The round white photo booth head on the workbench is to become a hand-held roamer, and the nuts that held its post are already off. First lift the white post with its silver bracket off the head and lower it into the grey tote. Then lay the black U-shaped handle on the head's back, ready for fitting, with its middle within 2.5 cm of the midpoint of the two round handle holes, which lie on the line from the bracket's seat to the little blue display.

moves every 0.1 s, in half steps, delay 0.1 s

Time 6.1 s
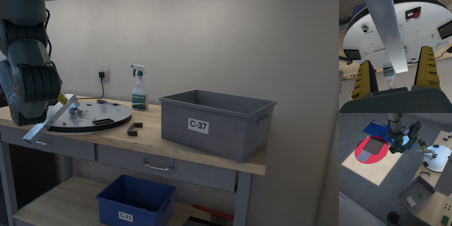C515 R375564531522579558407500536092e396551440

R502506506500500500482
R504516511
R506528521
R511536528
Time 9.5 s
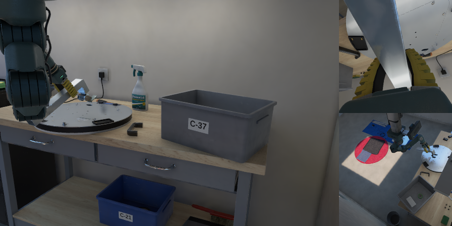C515 R395555537531580551415499553043e394548447

R602456480499534498500
R602456480500536500500
R600456481500536500500
R601456483498536501500
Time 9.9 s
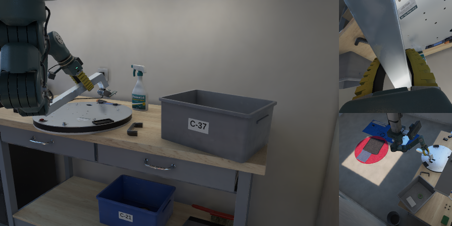C515 R417546532542581540431500573043e395545452

R600456481498536501500
R602456480500536500500
R602456480500536500500
R602458480500534500500
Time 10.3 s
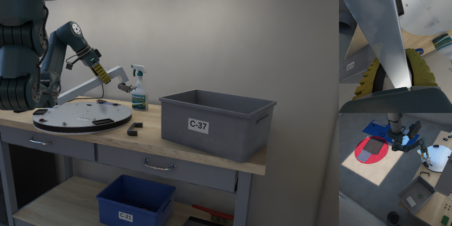C515 R438537528549583526453500588043e399540460

R602460482500532500500
R602464480500532500500
R604466481500530500500
R604472481500526500500
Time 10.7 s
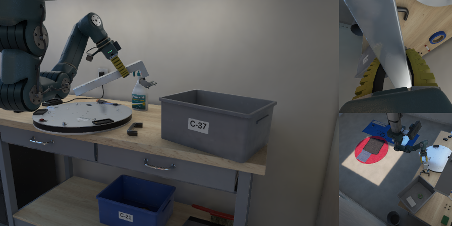C515 R460530524552584514475500597043e407534469

R606476481499524498500
R606480481499522498500
R606484481501520497500
R606488481502516499500
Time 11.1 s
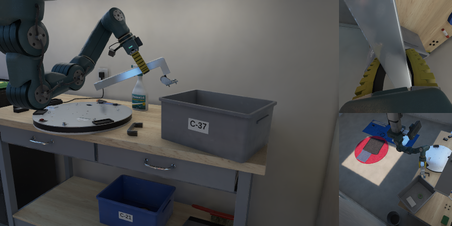C515 R480527520553585505489500599043e415529473

R606494481502514499500
R607494483499514498500
R607496483499512498500
R607496483501512497500
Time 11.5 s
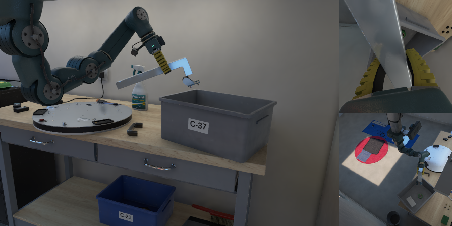C515 R505526515552585499502500600043e430521477

R606498481501512497500
R607496483501512497500
R607496483501512497500
R607496483501512497500
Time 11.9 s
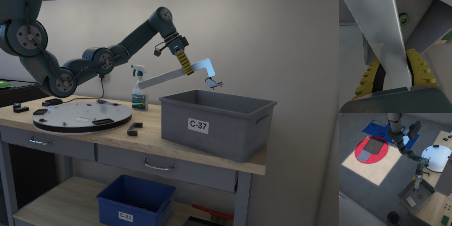C515 R528526510552585494511500599043e443513479

R604496481500510500500
R599494484500510500500e565448507
R589494487501510497500
R565496490e541464506
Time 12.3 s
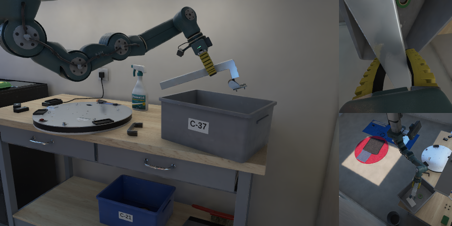C515 R549526506550586490519501598043e457500481

R540496493501504497500
R517498500
hold
R501496502
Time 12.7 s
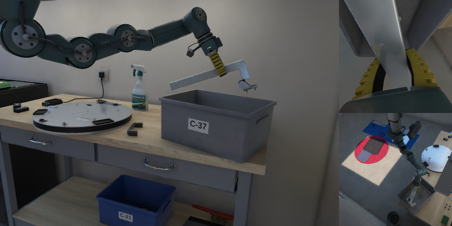C515 R554526505550586489521500598043e460496481

hold
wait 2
R503496501
hold
hold
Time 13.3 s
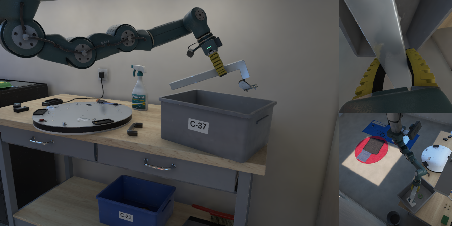C515 R554526505550586489521500598043e460496481

hold
R501508502499500498500
R501522502
R501546502
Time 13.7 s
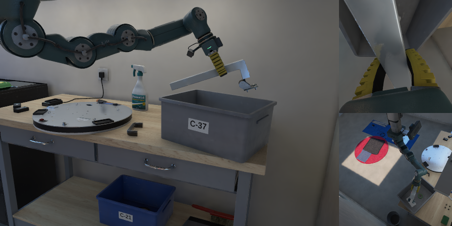C515 R554527506551585489521500598043e460498481

R503566501
R501582502
R501586502
R501588502
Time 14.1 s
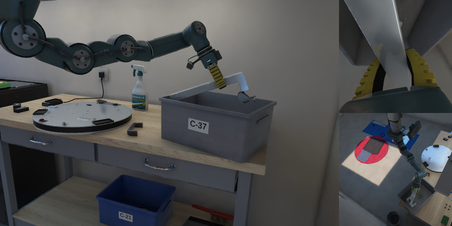C515 R555543506551585489521500598043e459509481

R503588501
R503588501
R503586501
R501576502
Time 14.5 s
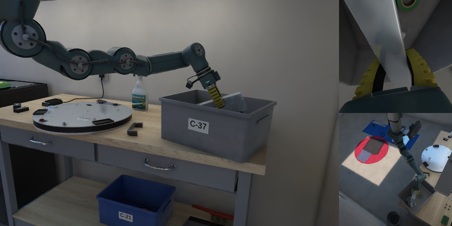C515 R555563506551585489521500598043e459517480

R501562502
R503538503
R501524502
R501516502
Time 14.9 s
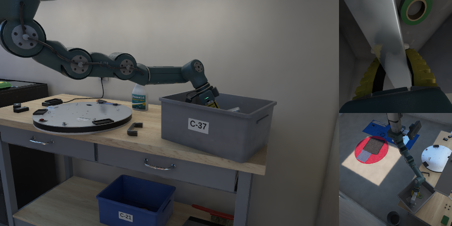C515 R555575506551585489521500598043e459520480

R501514502
R503504501
hold
R499502498
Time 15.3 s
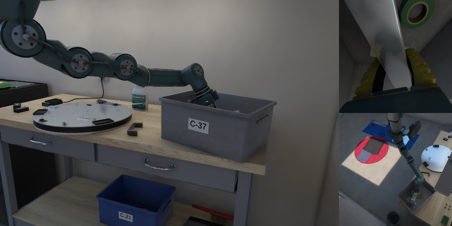C515 R555577506551585489521500598043e459520480

hold
R499504498501498502523
hold
R500502500498500501500
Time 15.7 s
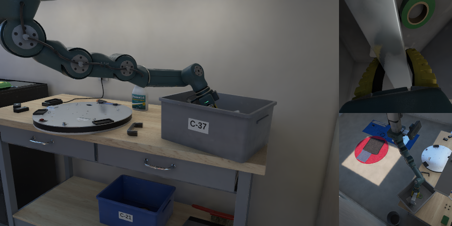C515 R555578506551585490520499598058e459521480

hold
hold
hold
hold
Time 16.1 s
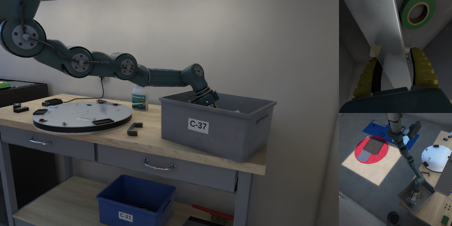C515 R555578506551585489521500598064e459520480

hold
hold
hold
R497502499
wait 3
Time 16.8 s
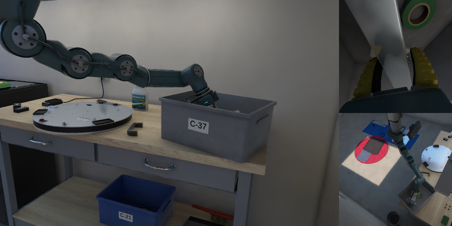C515 R555578506551585489521500598064e459520480

hold
R500488500
R500472500
R500446500
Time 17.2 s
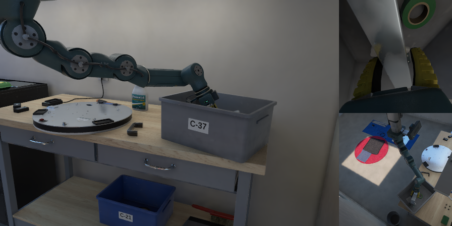C515 R555575506551585489521500598064e459520480

R494424500500498500500
R479410506501490502500
R461410509501480502500
R442416511499472503500
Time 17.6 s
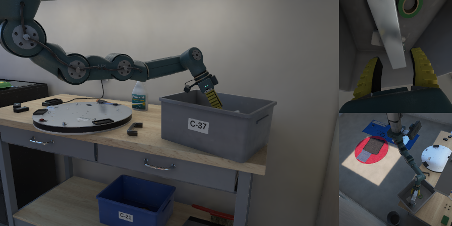C515 R552560507552585492515500599064e457520479

R429426516499468503500
R422442519500466504500
R417458519500464504500
R412476521500464504500
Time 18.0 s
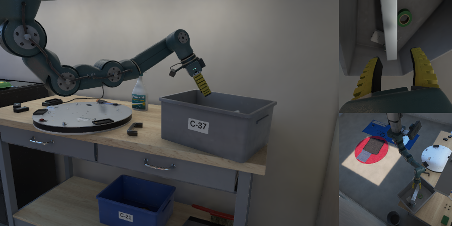C515 R535544511551586507488500599064e446527476

R408490522498464505500
R405498521497464503500
R403500522499464503500
R403502522500464504500
